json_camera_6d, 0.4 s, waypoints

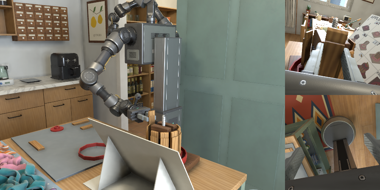R -230 -424 2025, 0 97 22, 71 -16 69, 110. L 36 110 1167, 57 18 -80, -82 13 -56, 33. Base. Camera 563, 0 -97 -22
{"right": {"position": [-0.230, -0.424, 2.025], "rotation": [-0.708, -0.158, 0.688, 0.706, -0.159, 0.690], "gripper": 0.110}, "left": {"position": [0.036, 0.110, 1.167], "rotation": [-0.001, -0.976, -0.220, -0.821, 0.126, -0.557], "gripper": 0.033}, "base": [0.000, 0.000, 0.000]}

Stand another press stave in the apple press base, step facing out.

{"right": {"position": [-0.230, -0.424, 2.025], "rotation": [-0.708, -0.158, 0.688, 0.706, -0.159, 0.690], "gripper": 0.110}, "left": {"position": [0.041, 0.118, 1.162], "rotation": [0.000, -0.975, -0.222, -0.820, 0.127, -0.559], "gripper": 0.024}, "base": [0.000, 0.000, 0.000]}
